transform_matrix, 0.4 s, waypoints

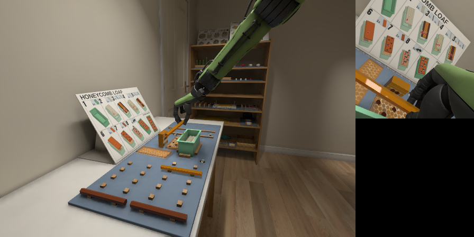R 123 -789 132, -4 -14 -99, 60 -80 9, 9, tips 15 35 125, 24 60 126, 6 60 125, -11 42 56. Base. Camera 422 -135 330, -38 -89 -25, -92 39 -1
matrix: 0.800 0.598 -0.039 0.123 0.588 -0.796 -0.143 -0.789 -0.117 0.092 -0.989 0.132; gripper: 0.009; thumb: 0.015 0.035 0.125; index: 0.024 0.060 0.126; middle: 0.006 0.060 0.125; ring: -0.011 0.042 0.056
base: 0.000 0.000 0.000

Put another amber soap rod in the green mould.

matrix: 0.668 0.740 -0.081 0.054 0.729 -0.673 -0.126 -0.791 -0.148 0.025 -0.989 0.137; gripper: 0.000; thumb: 0.016 0.049 0.120; index: 0.023 0.053 0.123; middle: 0.006 0.053 0.123
